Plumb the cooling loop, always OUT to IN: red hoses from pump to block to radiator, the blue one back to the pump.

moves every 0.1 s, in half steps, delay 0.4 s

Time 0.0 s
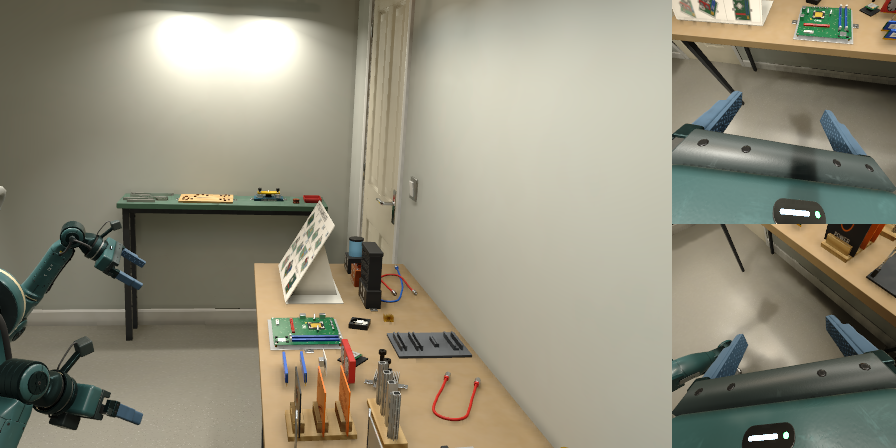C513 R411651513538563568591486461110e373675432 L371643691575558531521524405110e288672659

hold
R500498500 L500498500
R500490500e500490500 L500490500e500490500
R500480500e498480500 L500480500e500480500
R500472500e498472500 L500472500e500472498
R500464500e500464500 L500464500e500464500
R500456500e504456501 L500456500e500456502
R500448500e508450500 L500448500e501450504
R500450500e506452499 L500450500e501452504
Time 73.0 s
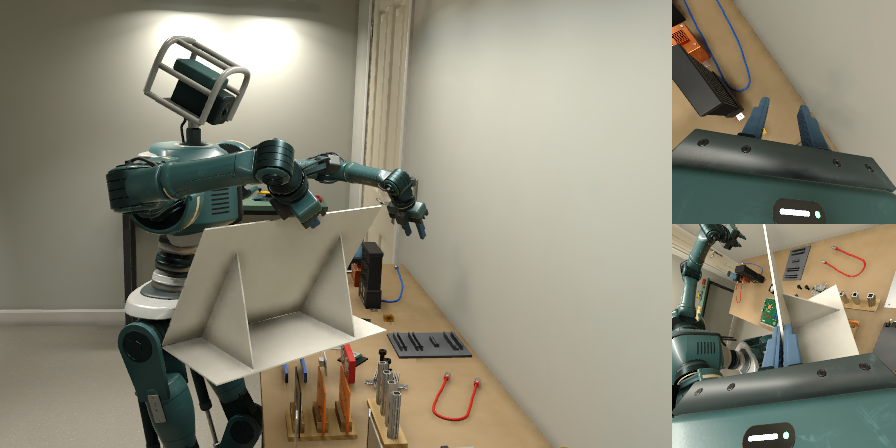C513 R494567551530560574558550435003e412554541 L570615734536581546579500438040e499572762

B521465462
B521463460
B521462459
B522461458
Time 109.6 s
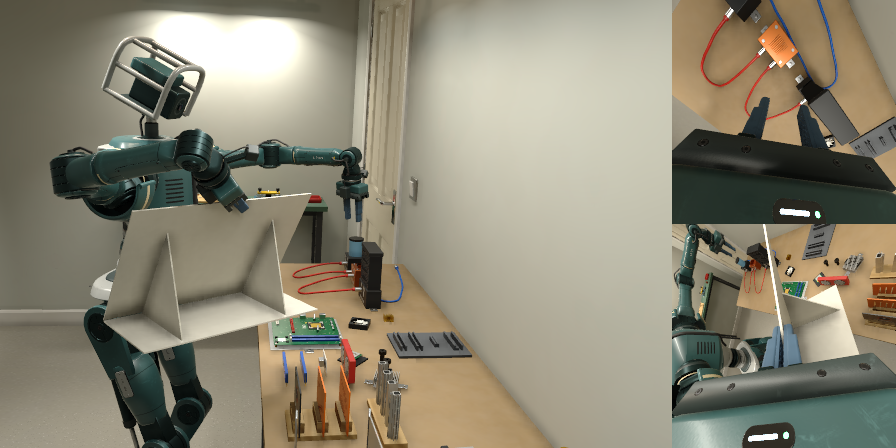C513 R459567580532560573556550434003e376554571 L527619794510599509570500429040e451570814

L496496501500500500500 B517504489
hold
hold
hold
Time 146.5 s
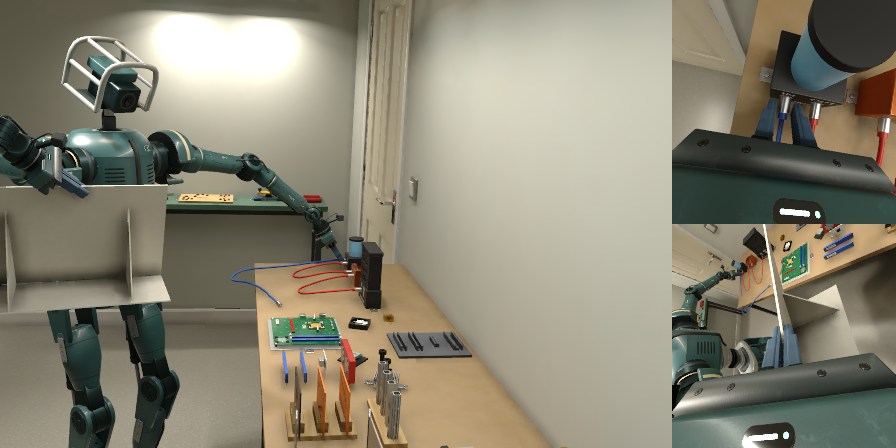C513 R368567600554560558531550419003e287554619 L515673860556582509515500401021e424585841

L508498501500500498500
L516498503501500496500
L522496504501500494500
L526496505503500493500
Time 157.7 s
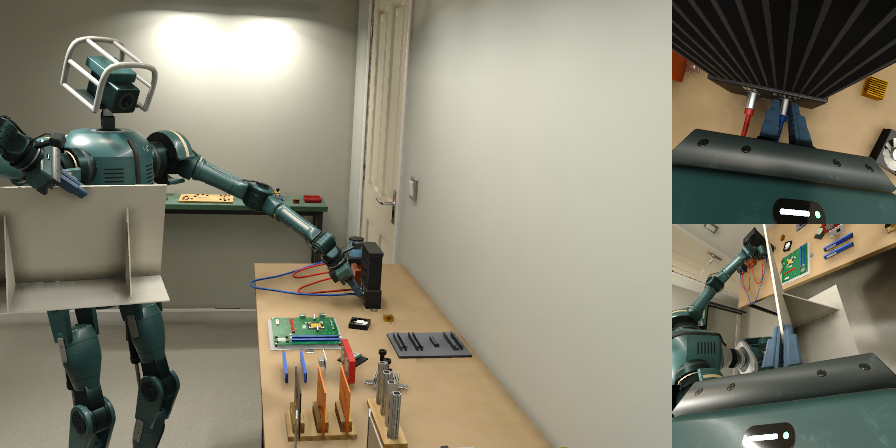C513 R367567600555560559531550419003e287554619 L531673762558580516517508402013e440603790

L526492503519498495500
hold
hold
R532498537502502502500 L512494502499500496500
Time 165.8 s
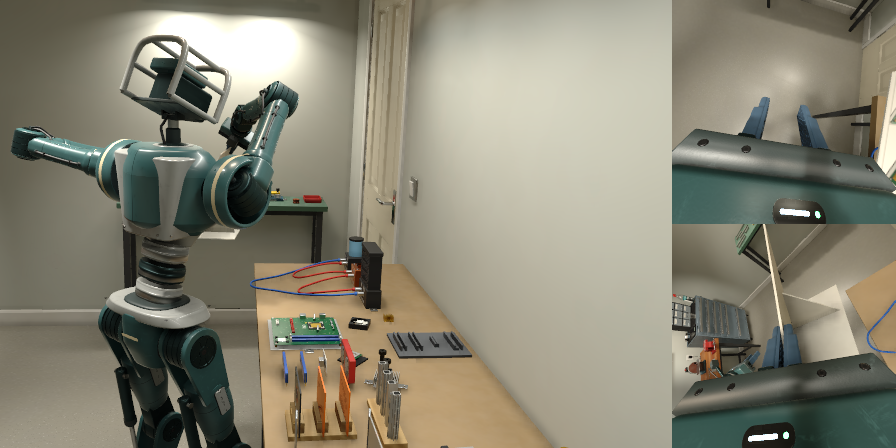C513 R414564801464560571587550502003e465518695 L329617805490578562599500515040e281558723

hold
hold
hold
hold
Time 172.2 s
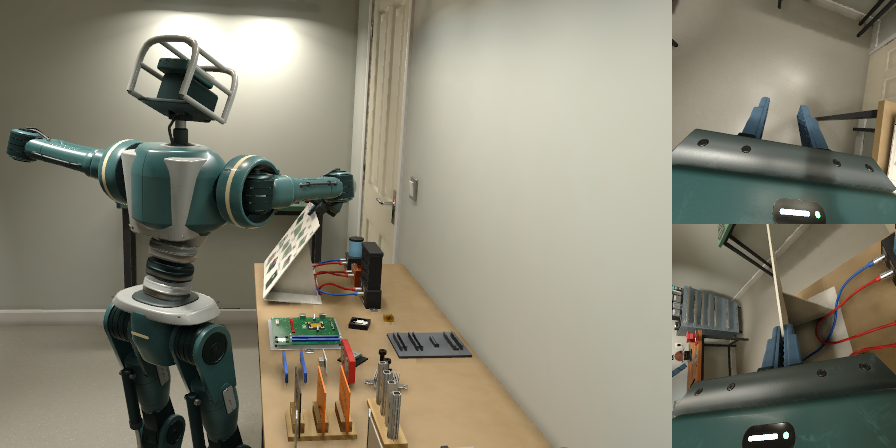C513 R486619814454559567584553511003e507576703 L324617801487578561598500521040e282558714

R481496484501518504500
R478498486501520506500
R480500488499520504500
R479500492500520502500
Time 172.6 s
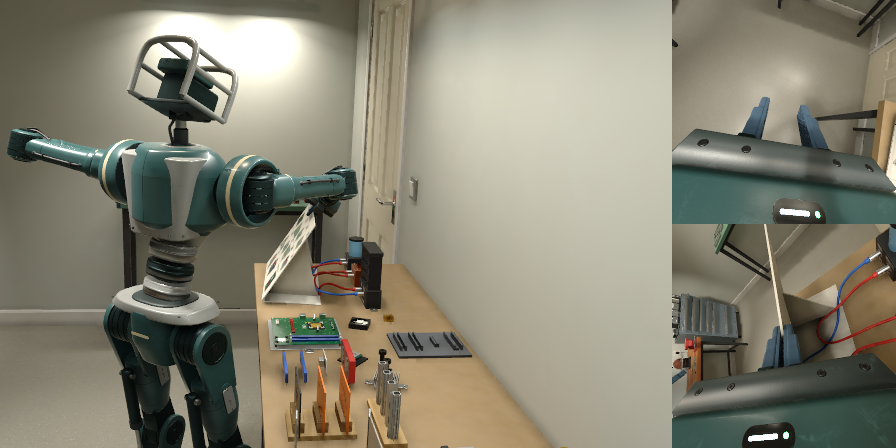C513 R485620813459559569585553505003e509574702 L325617801487578561598500521040e282558714

R477502494500522502500
R477502494500524502500
R479500494499522504500
R484498497499518504500
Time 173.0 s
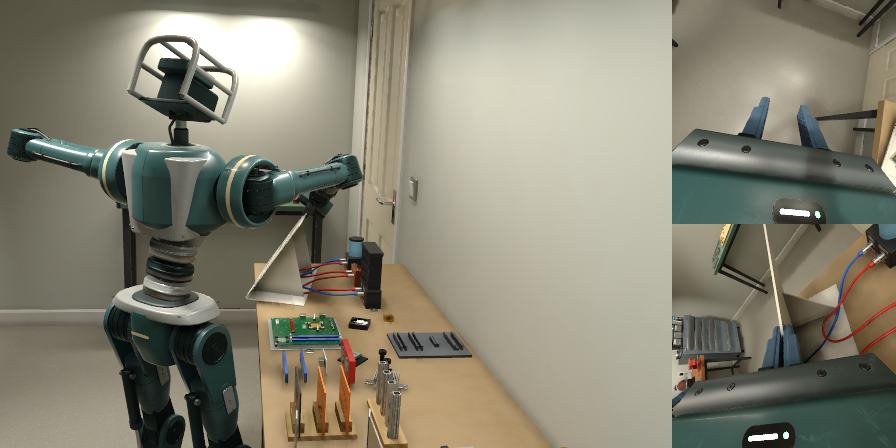C513 R480619810468558575583555493003e511564699 L325617801486578561598500521040e282558714

R490498498500514502500e457466514
R492498499500514502500e474482507
R492498499500512500500e485490505
R494500497500508502500e491494502
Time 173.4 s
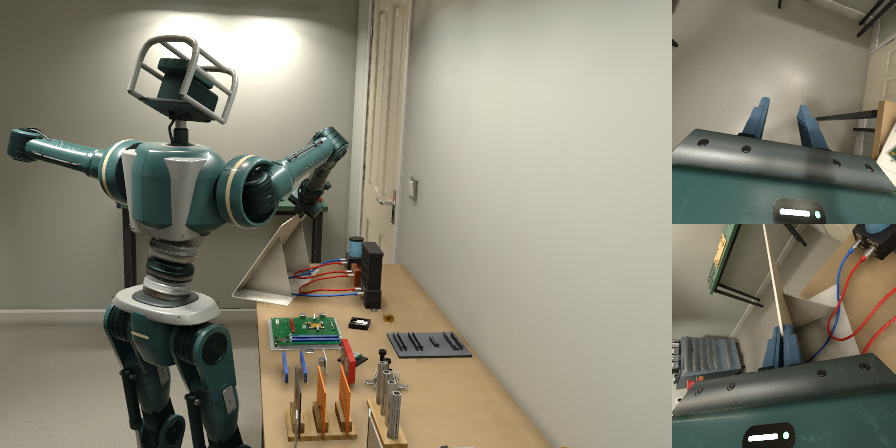C513 R475619810480557579581556480003e500547704 L325617801486578561598500521040e282558714

R496500497500504502500e498498502
hold
hold
R505500485500500502500
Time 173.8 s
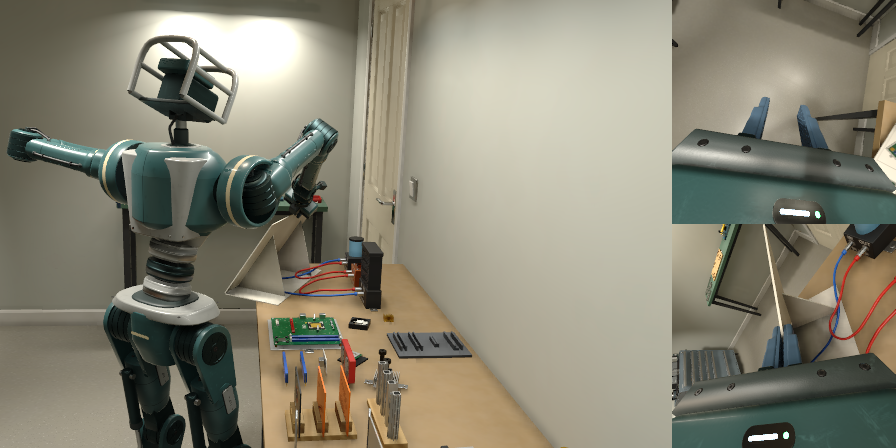C513 R473619809487557581579555474003e493542707 L325617801486578561598500521040e282558714

R510502471500496502500
R514502470498492502500
R515502474498488502500
R516502483498486502500
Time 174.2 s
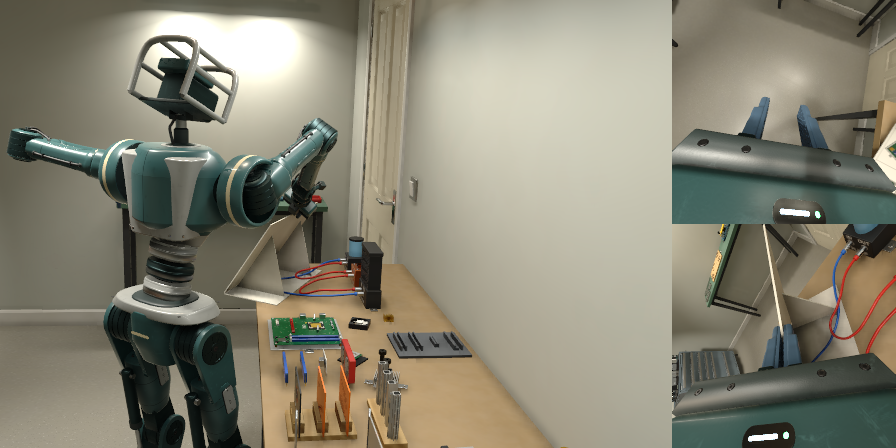C513 R473619809487557581579555473003e492542707 L325617801486578561598500521040e282558714

R516504489498484500500
R516504491498482500500
R518504491498480500500
R520504492498480498500
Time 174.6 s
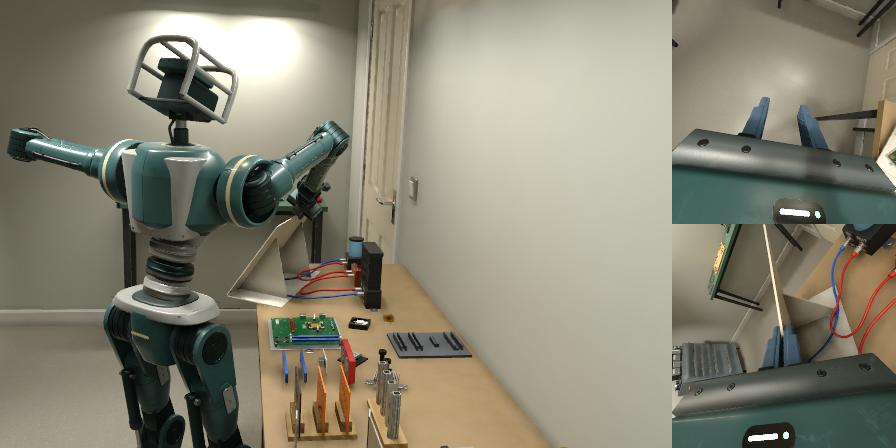C513 R476619804481557580580557479003e500543702 L325617801487578561598500521040e282558714

R520504492498482498500
R520504494496480497500
R520504492497480495500
hold
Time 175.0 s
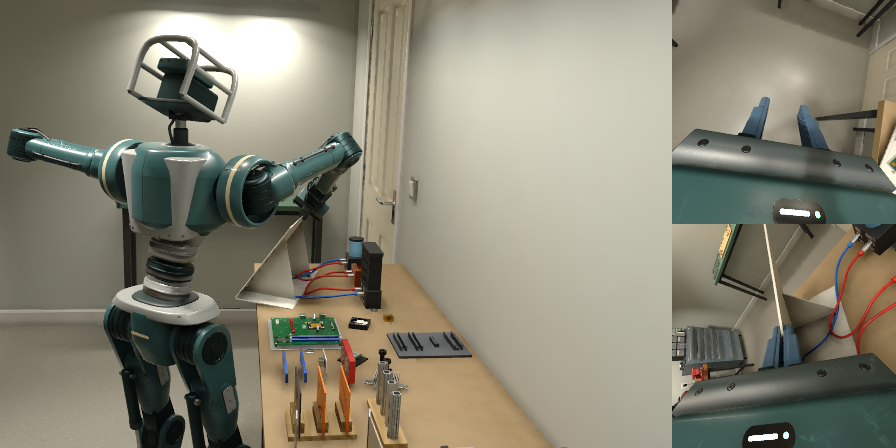C513 R479619802471556577581557489003e509550697 L325617801487578561598500521040e282558714

hold
hold
hold
R496504501497506493500
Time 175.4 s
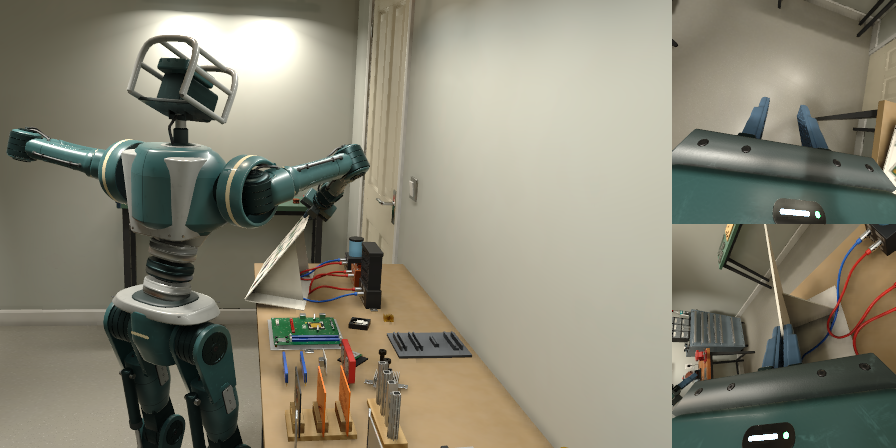C513 R483619801462556574581559498003e515557694 L325617801487578561598500521040e282558714

R487506506497518493500
R484504509497526495500
R484504511499530496500
R486504512499530496500
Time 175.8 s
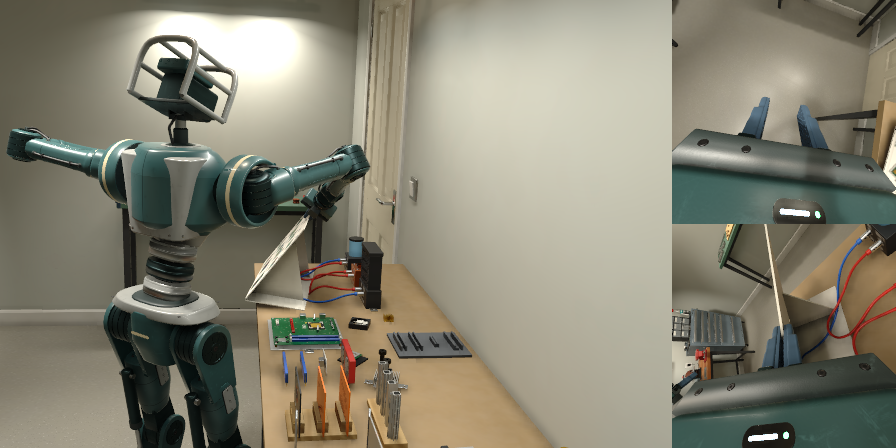C513 R483619801462556574581558498003e515557693 L325617801486578561598500521040e282558714

R486504510498530498500
R490504510498530498500
R494502509498530498500e438470527
R501502506500530500500e458484518
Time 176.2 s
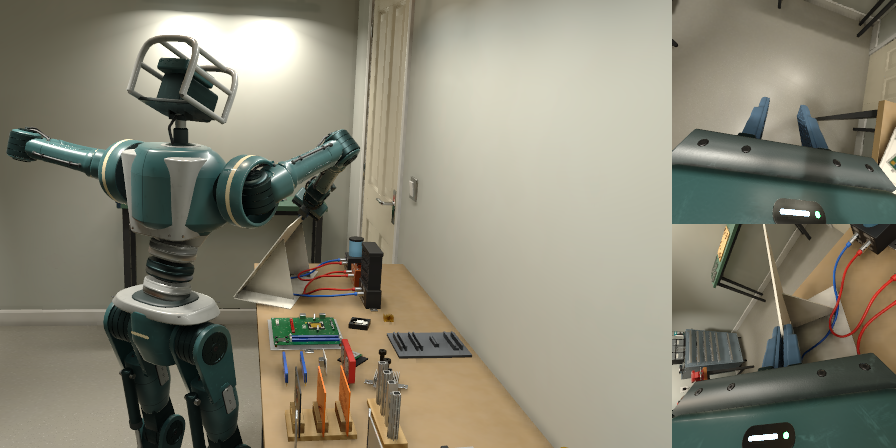C513 R478619803476557579581557484003e508548698 L325617801486578561598500521040e282558714

R505502505500528500500e469490514
R509502504500528500500e471494513
R512502502498526500500e471496513
R514502501498524498500e478496510
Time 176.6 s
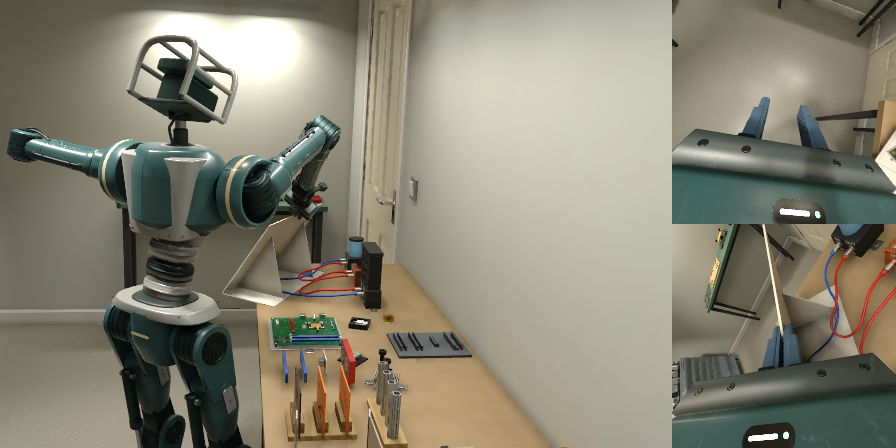C513 R475619805492557582576556467003e494540704 L325617801487578561598500521040e282558714

R516502499498520500500
R520502494500512500500
R520502490e513502494
R523504488e516502491
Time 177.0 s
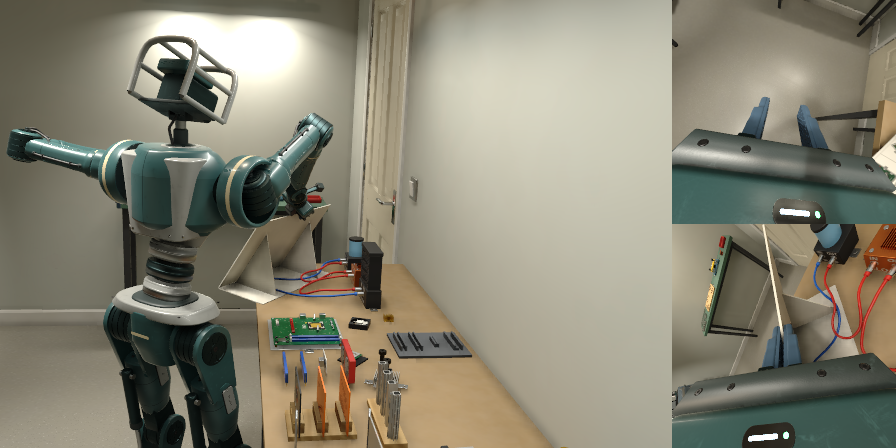C513 R477619806507558582569556455003e489538707 L325617801487578561598500521040e282558714

R522504490e512500492
R516504493e500496498
Re491494502
R505504497
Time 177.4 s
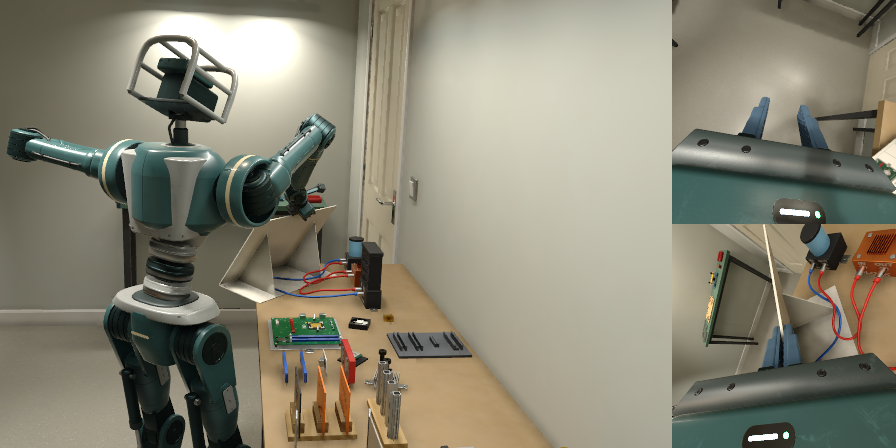C513 R480619805511557582565558451003e491539706 L325617801487578561598500521040e282558714

hold
R505504495
R508504489
R514504482e507494493
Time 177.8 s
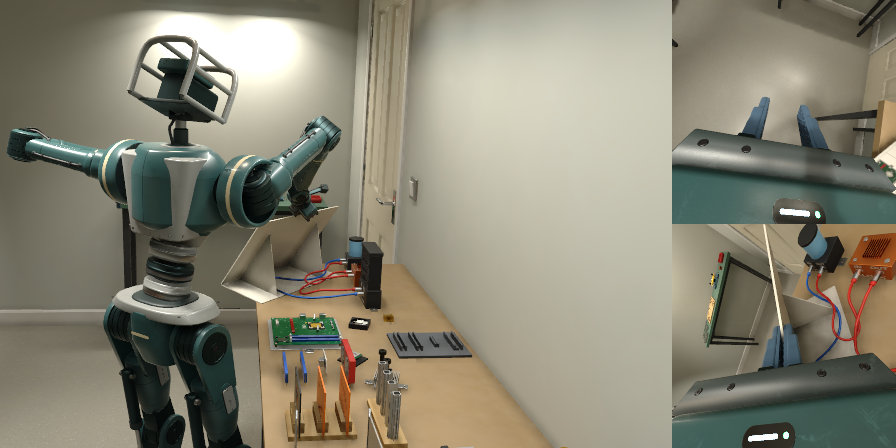C513 R482619804511556582565558451003e495540705 L325617801487578561598500521040e282558714

R514504480495498495500e514498488
R514504482495494495500e516500489
R507506487495490495500e516502489
R501506492495484495500e521508488
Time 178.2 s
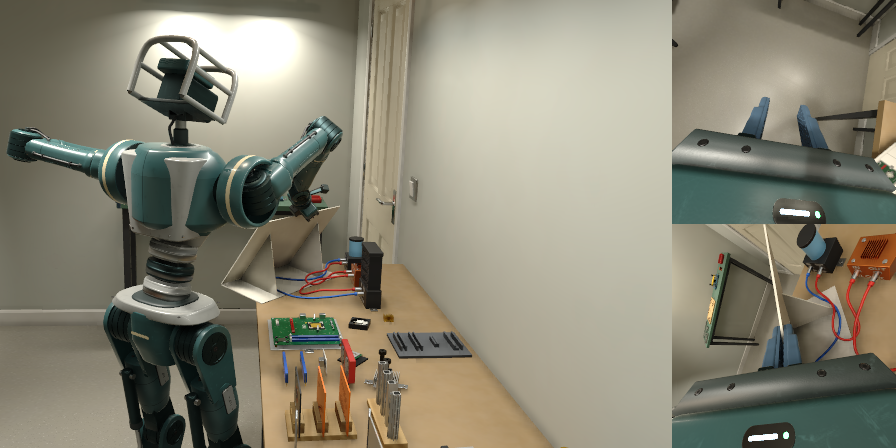C513 R482619803511556582565558451003e496540704 L325617801487578561598500521040e282558714

R499506496494480497500e521512488
R499504496496478497500
R499504496496476499500
R498504498496476497500
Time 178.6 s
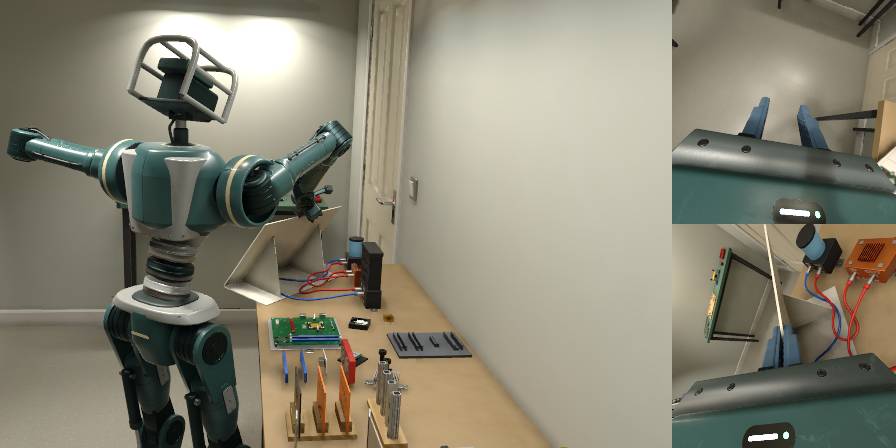C513 R484619800507556582568558455003e502543700 L325617801487578561598500521040e282558714

R500504498496478499500
R500504500498478500500
R500504500498476500500
R500504498498476500500
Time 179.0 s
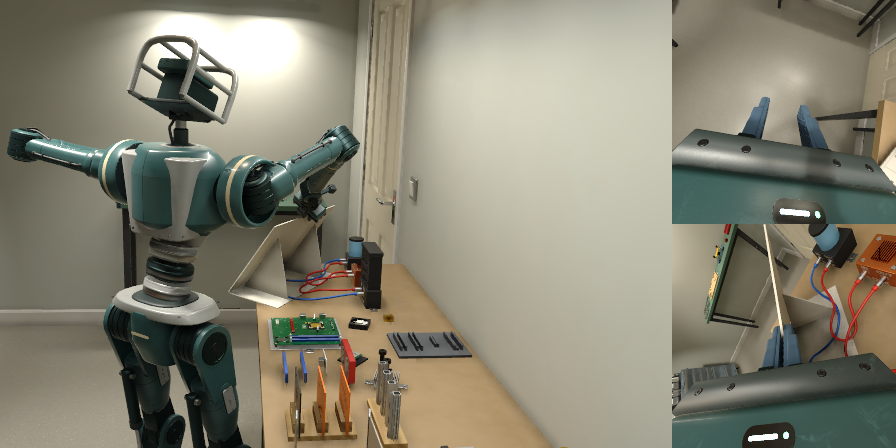C513 R484619800495557582575557466003e507545697 L325617801487578561598500521040e282558714

R502504498498476500500
R502504498498474500500
R502504500498474500500
R504504501498476498500
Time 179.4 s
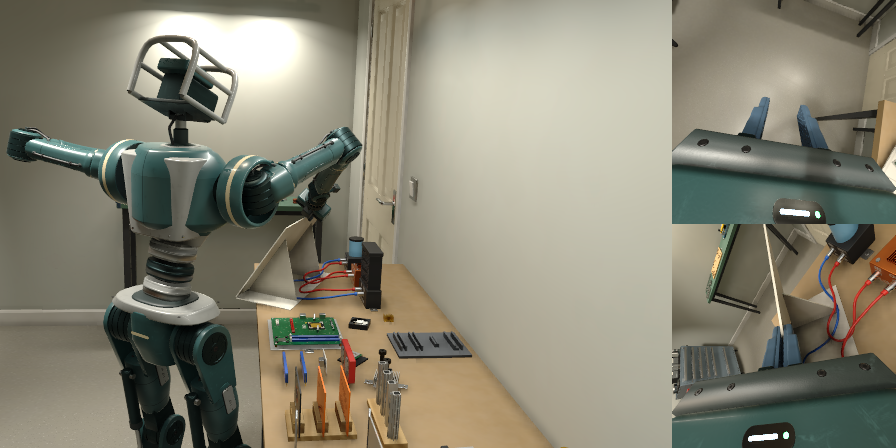C513 R484619800482557580580556478003e509546696 L325617801487578561598500521040e282558714

R506504503497474495500
R507504505499474496500
R513502508499474496500e498522512
R514502513499476494500e499532516
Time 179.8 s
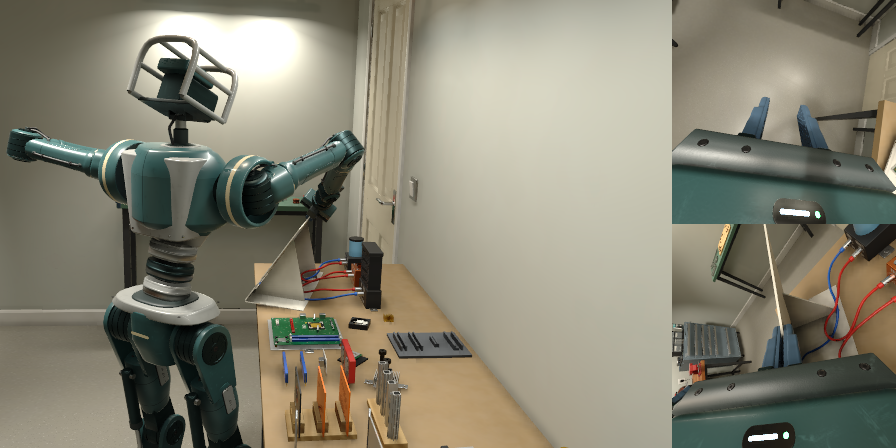C513 R485619800469557576582556491003e511548695 L325617801487578561598500521040e282558714

R514504521500480492500e492532519
R513502527500486492500e485528524
R512502533500492492500e481528525
R512502535501496492500e479526525
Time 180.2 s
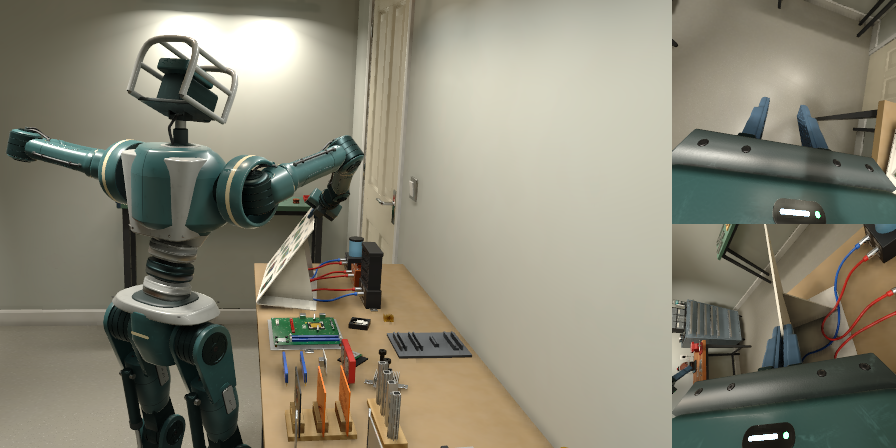C513 R486619802457557570583556505003e511552697 L325617801487578561598500521040e282558714

R517502530501500492500e484524517
R520504522502502490500
R518502512
hold
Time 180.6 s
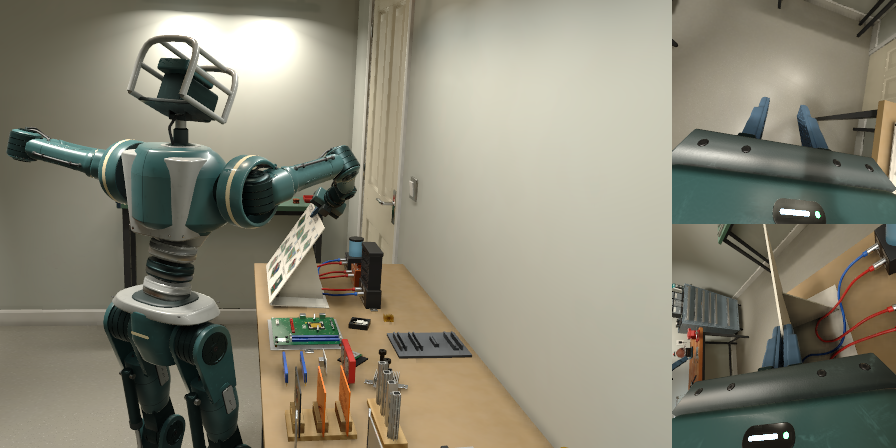C513 R488619808453559566584554512003e508559701 L325617801487578561598500521040e282558714

hold
hold
R504502509
R503502515
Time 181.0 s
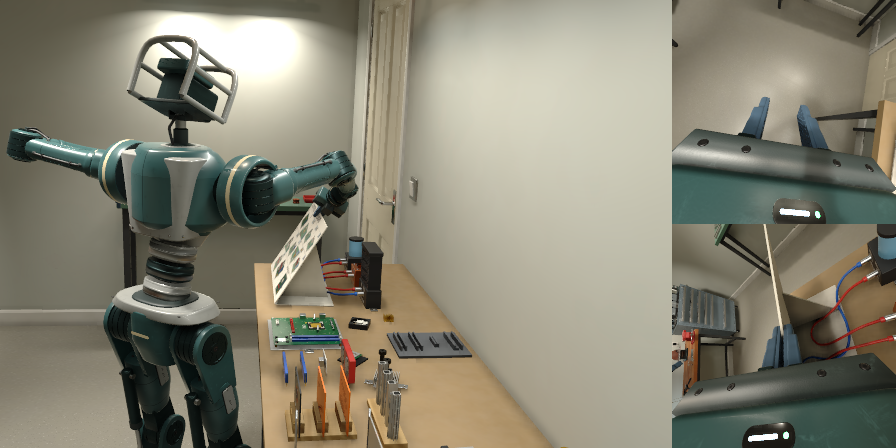C513 R491620811455560567585552511003e506563704 L325617801487578561598500521040e282558714

R503502519
R501502518501498494500e485518513
Re493512507
R503500505
R504500501500500498500
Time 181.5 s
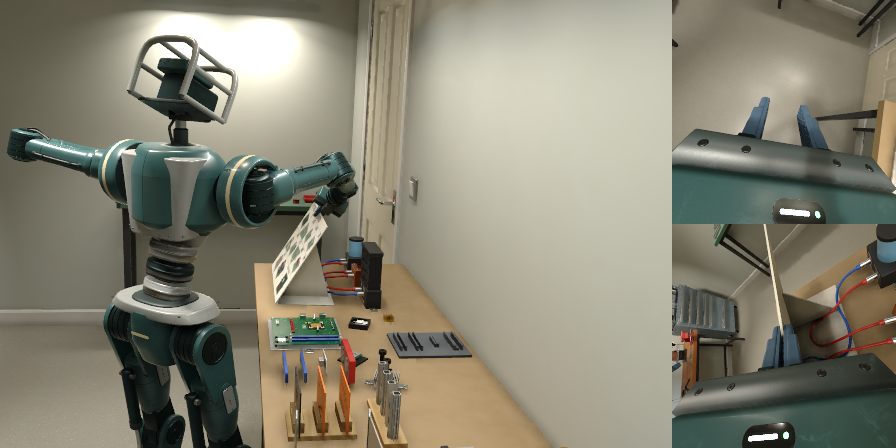C513 R491620813455560567585551511003e504564705 L325617801487578561598500521040e282558714

hold
hold
R502502502500500498540
R502502502500500500540
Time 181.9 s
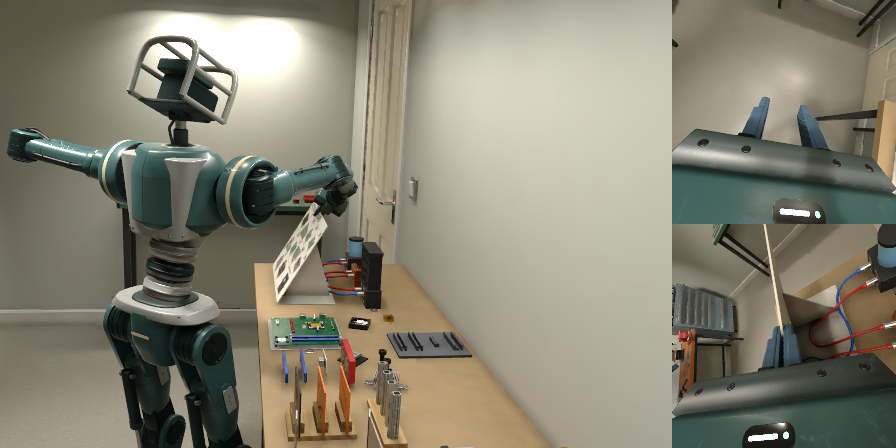C513 R491620815456560566586550512003e502567707 L325617801486578561598500521040e282558714

R502502502500500500540
R500500500500500500538
hold
R502494500500500500540
R516470503
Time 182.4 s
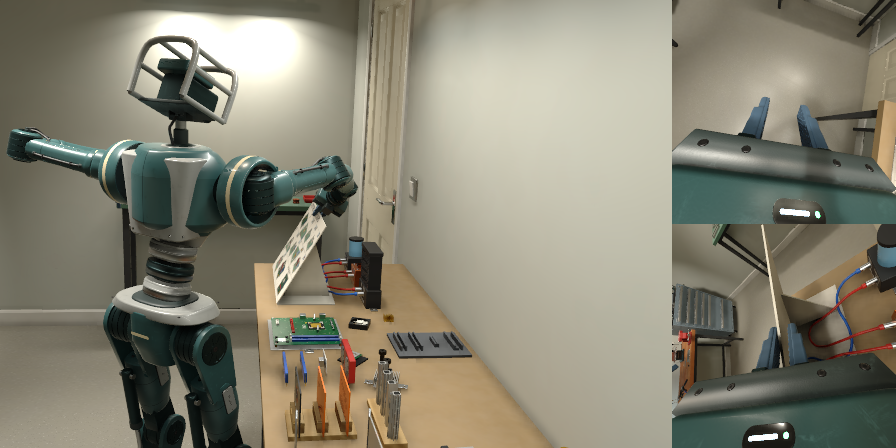C513 R491620815456560566586550512017e502567707 L325617801486578561598500521040e282558714

R528444503
R535430500
R535426496
R532420490
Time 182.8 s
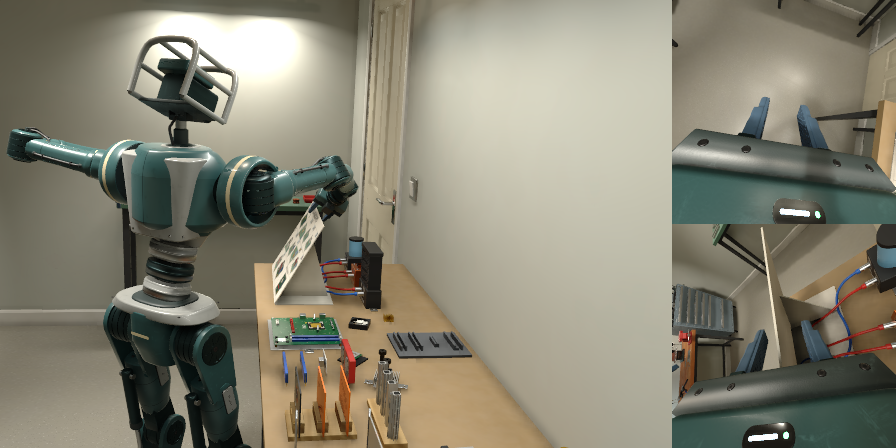C513 R491619815456560566586550512053e502567707 L325617801486578561598500521040e282558714

R527422485
R516450489
hold
hold
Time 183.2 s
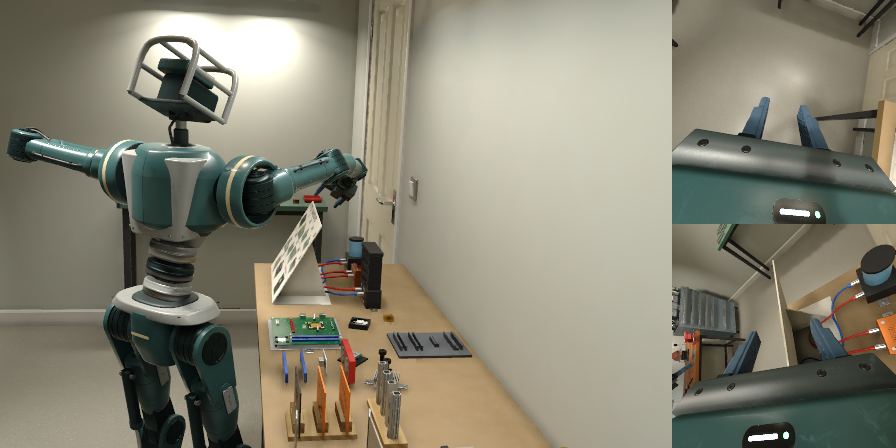C513 R499604815456560566586550512070e502562707 L325617801486578561598500521040e282558714

hold
R500500500
hold
hold
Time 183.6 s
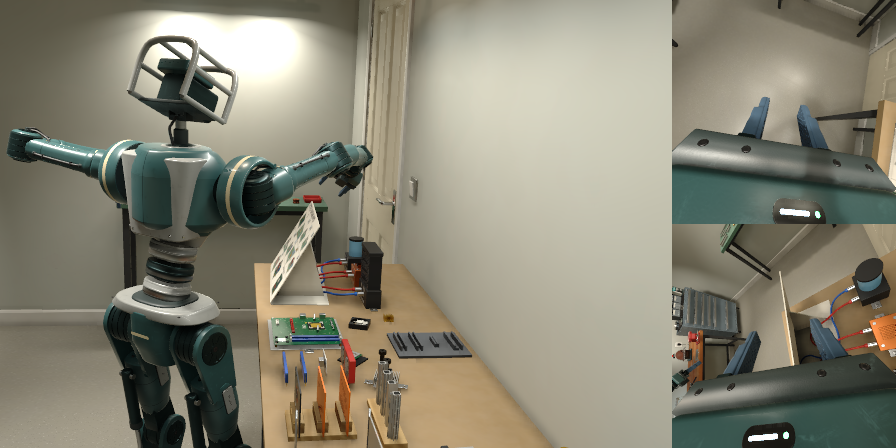C513 R502595813456560566586550512070e503557705 L325617801486578561598500521040e282558714

hold
hold
hold
hold
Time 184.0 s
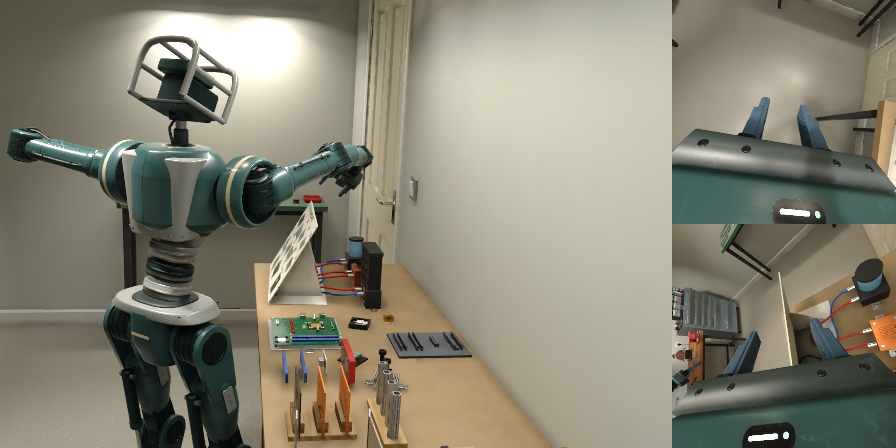C513 R502595813456560566586550512070e503557705 L325617801486578561598500521040e282558714

hold
hold
hold
hold
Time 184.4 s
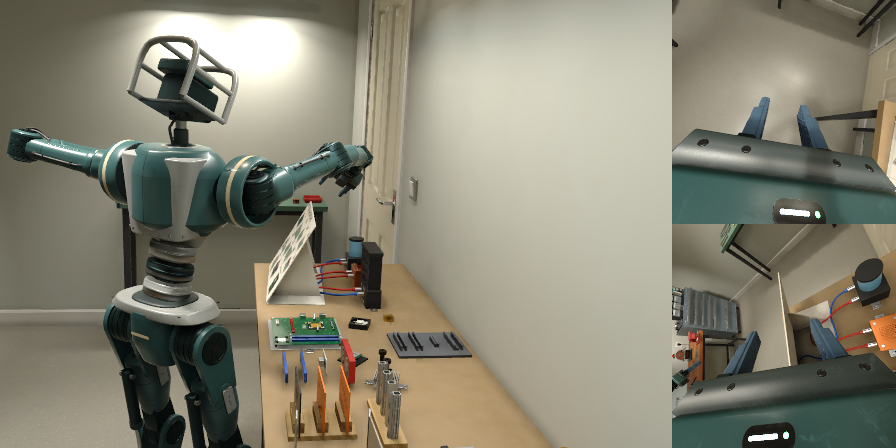C513 R502595813456560566586550512070e503557705 L325617801486578561598500521040e282558714

hold
hold
hold
hold
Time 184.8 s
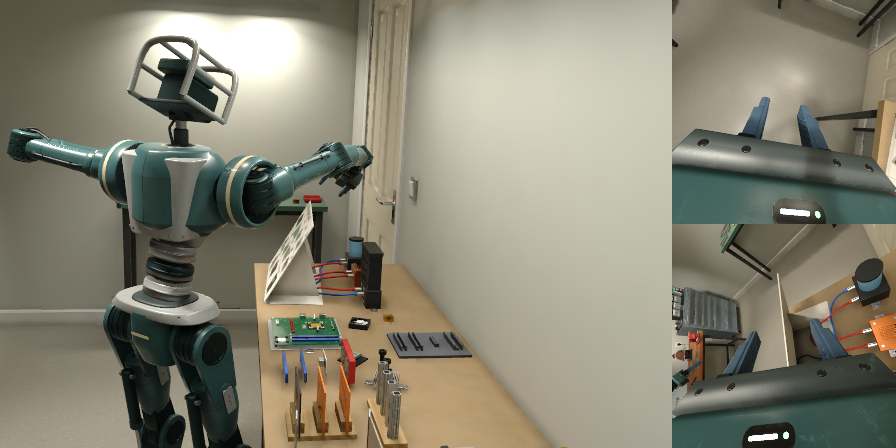C513 R502595813456560566586550512070e503557705 L325617801486578561598500521040e282558714

hold
hold
hold
hold
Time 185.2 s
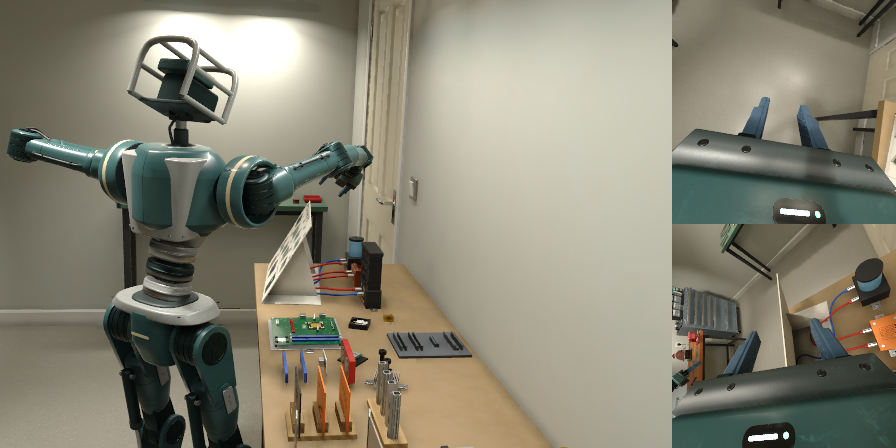C513 R502595813456560566586550512070e503557705 L325617801486578561598500521040e282558714

hold
hold
hold
hold
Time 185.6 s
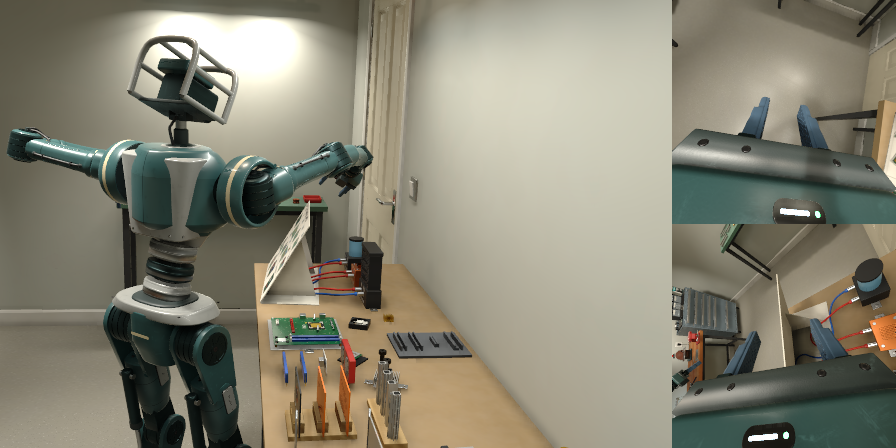C513 R502595813456560566586550512070e503557705 L325617801486578561598500521040e282558714

R471530503500506498492
R444558504500512498500
R435570502500514500500
R443566499500512500492
R456558498500508500500
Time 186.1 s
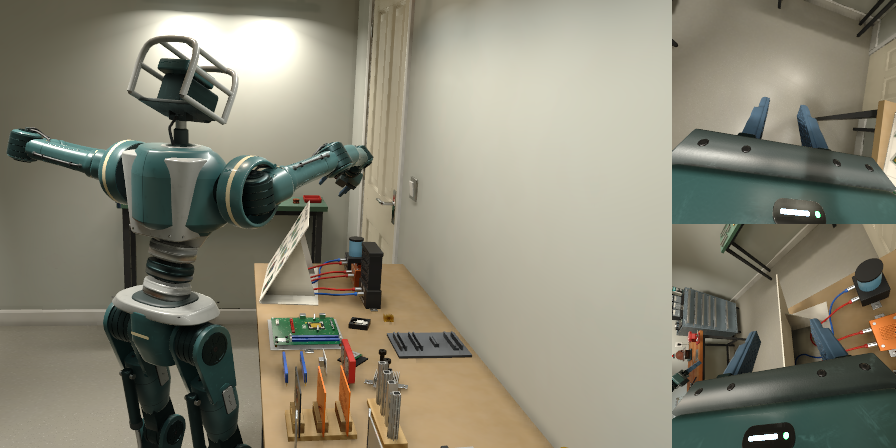C513 R502595813456560566586550512070e503557705 L325617801486578561598500521040e282558714

R468548498500502500492
R472546497
R474542495500500500494
R484526497
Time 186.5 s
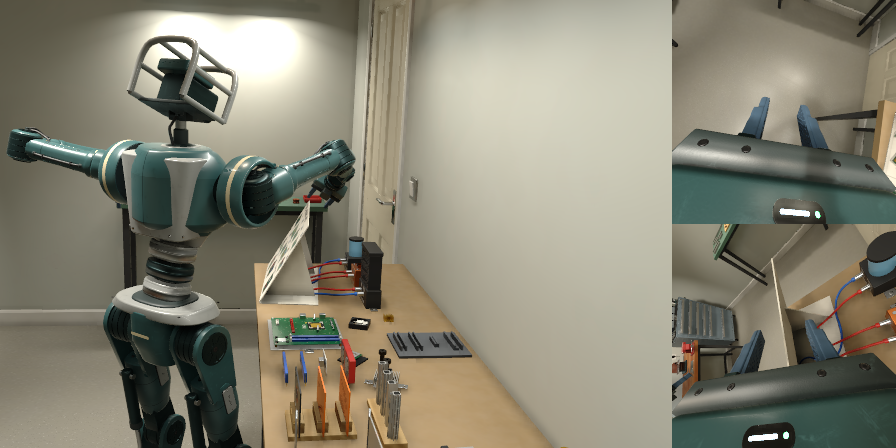C513 R489609814462560570587550504054e505555703 L325617801486578561598500521040e282558714

hold
hold
R500500500500500500492
hold
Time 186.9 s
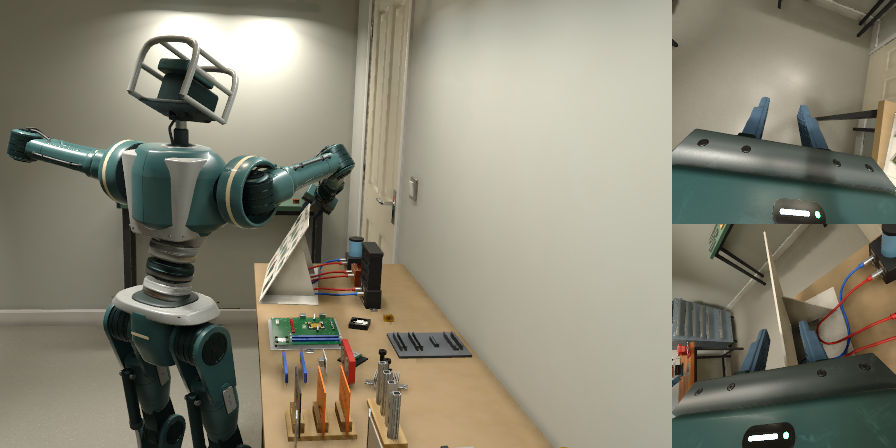C513 R483619813463560571587550503040e505559704 L325617801486578561598500521040e282558714

R500500500500500500492
hold
R500500500500500500492
hold
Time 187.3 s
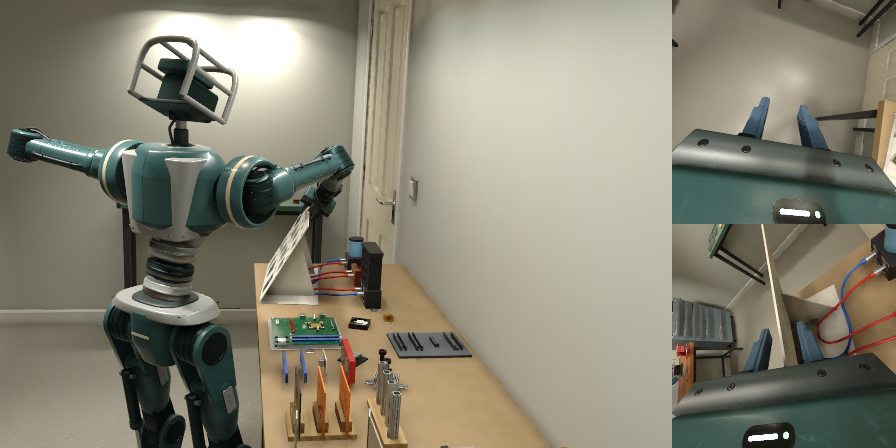C513 R482620813463560571587550503032e505559704 L325617801486578561598500521040e282558714

R500500500500500500493
hold
R500500500500500500497
hold
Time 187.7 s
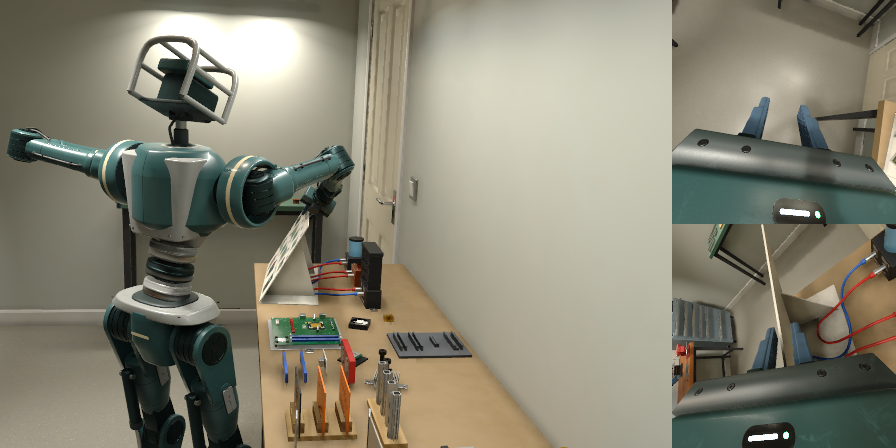C513 R482620813463560571587550503017e505559704 L325617801486578561598500521040e282558714

R502502500500500500497
hold
hold
hold
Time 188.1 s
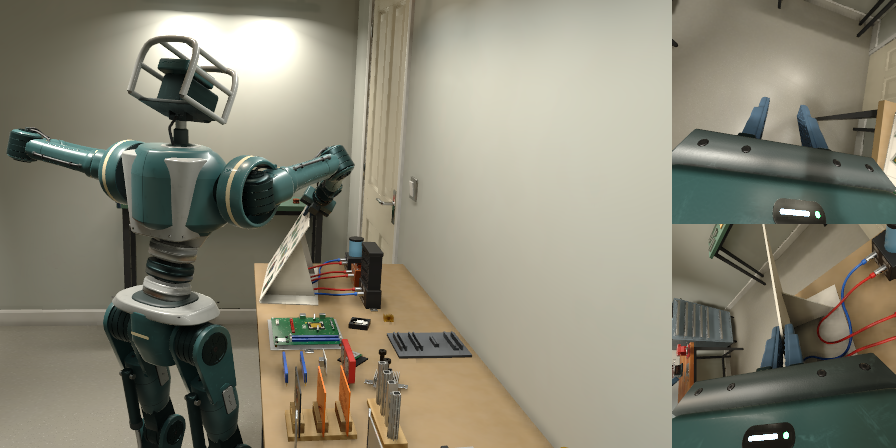C513 R482619813463560571587550503003e505559704 L325617801486578561598500521040e282558714

R496502511500496500500
R490502522500492500500
R484502530500488500500
R484500532500488500500
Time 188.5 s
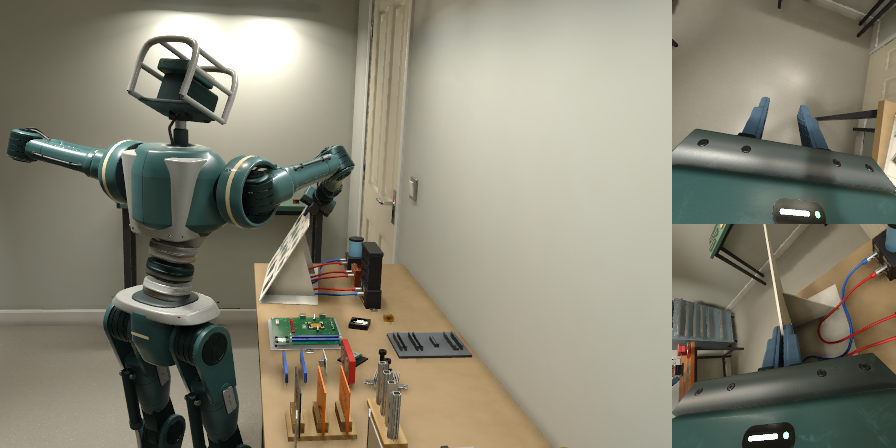C513 R482620813463560571587550503003e505560704 L325617801487578561598500521040e282558714

R484500530500488500500
R484500530500488500500
R491500527500490500500
R498498520502492500500
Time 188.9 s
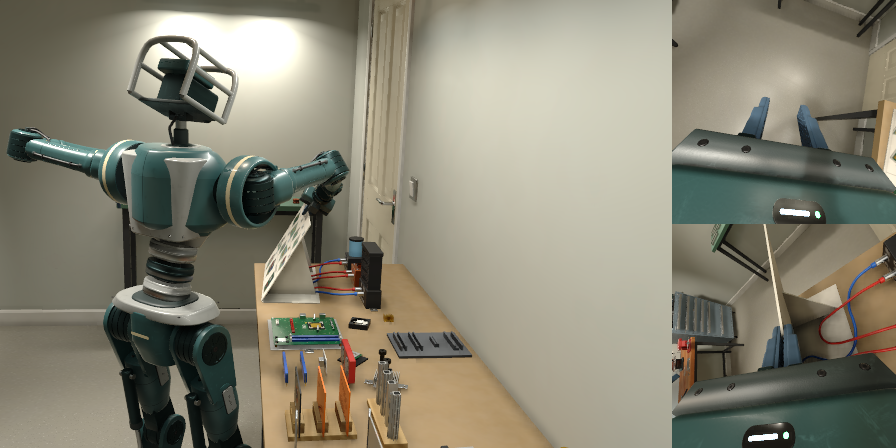C513 R480620818459560569586550508003e501563708 L325617801486578561598500521040e282558714

R511500506
R519500495502502500500
R528500491
R530500489500502498500
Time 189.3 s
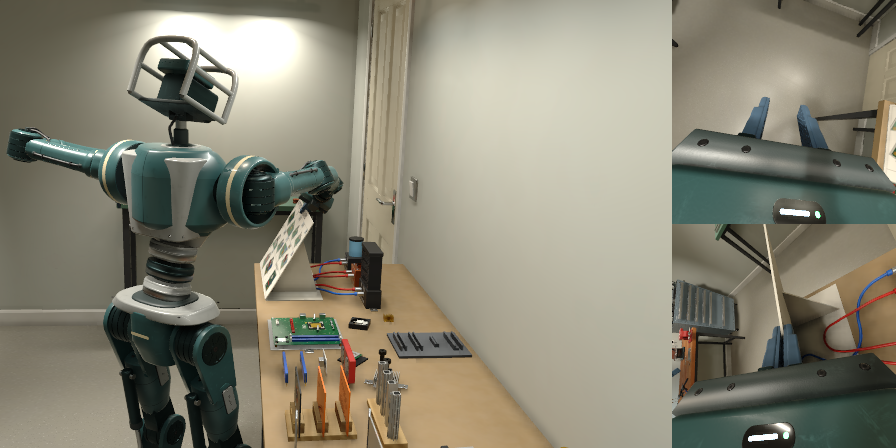C513 R478620823454561565586550514003e491572714 L325617801486578561598500521040e282558714

R531502488501502496500
R529502485
R530502481501502494500
R526502479
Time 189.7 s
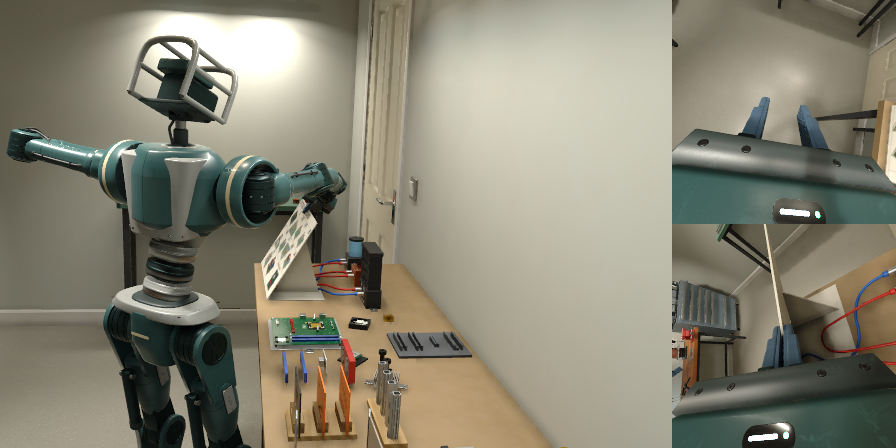C513 R481620822453560565585551514003e491573714 L325617801487578561598500521040e282558714

R525502476
R523502478
R523502478
R521502477
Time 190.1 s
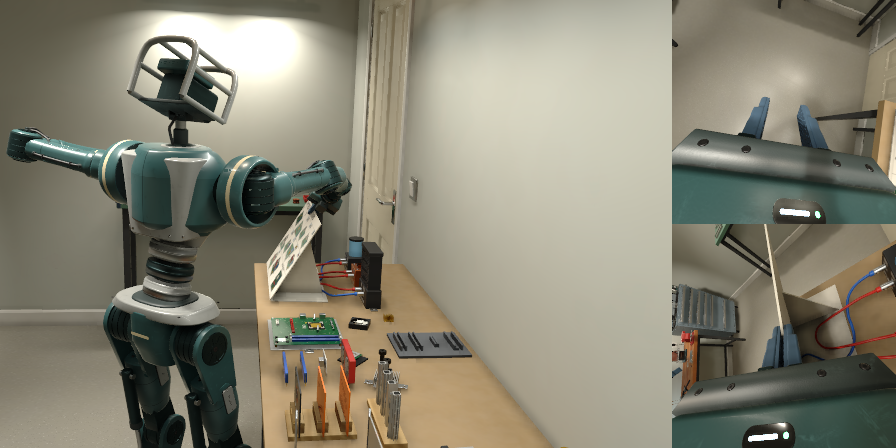C513 R486620819455560566585551512003e497571711 L325617801487578561598500521040e282558714

R515502485
hold
hold
R507502497501500496500
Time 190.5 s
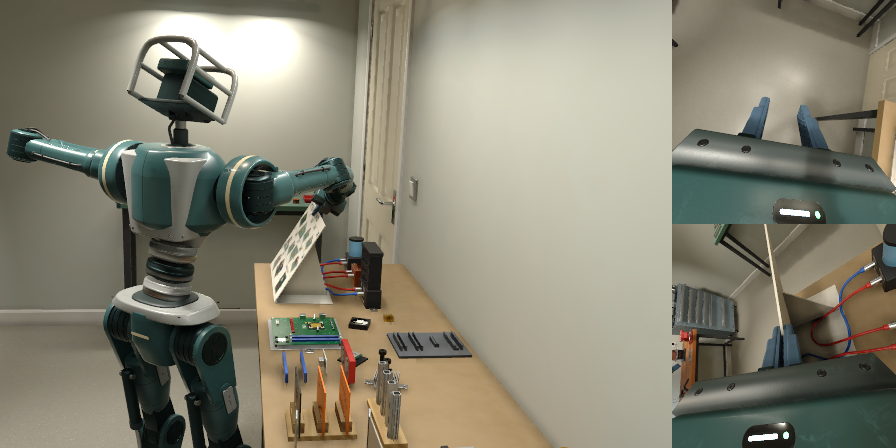C513 R490620815455560566585550512003e503568707 L325617801487578561598500521040e282558714

hold
hold
R506502499500500498540
R504500499500500498540
R502500498500500500540
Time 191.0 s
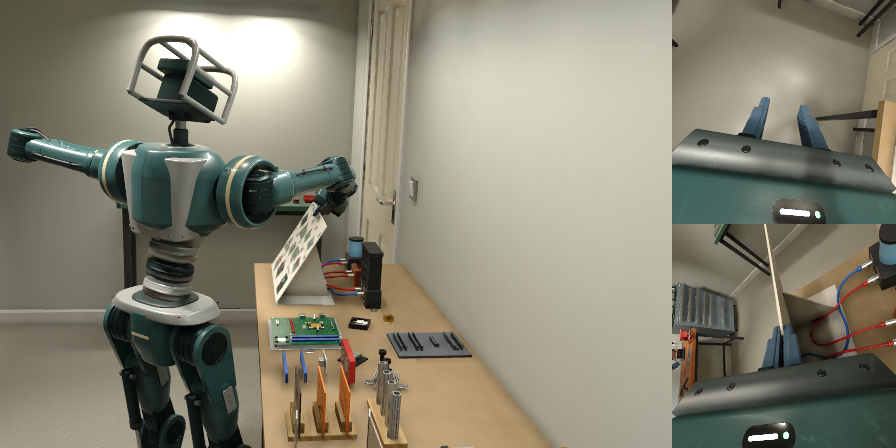C513 R490620813455560566586550512003e505567705 L325617801487578561598500521040e282558714

R500498500500500500534
hold
R502494500500500498536
R516472501
